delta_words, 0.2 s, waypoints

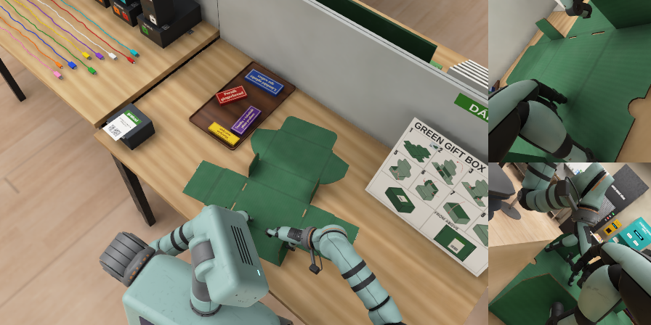R 88 1293 513, -31 94 15, -85 -34 41, 32, tips 14 8 91, 13 70 91, 5 37 62. L -24 1345 577, 0 100 -1, -74 0 -67, 60, tips 13 10 103, 13 -90 103, 5 -37 62. Base. Camera 1356, -1 85 52, 100 1 0

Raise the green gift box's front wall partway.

R right 18 up 4 near 9 tipaway 0 close 1t499501500m500500500 L right 1 down 5 tipaway 0 close 15t505493502i501496498m500500500 B500500500
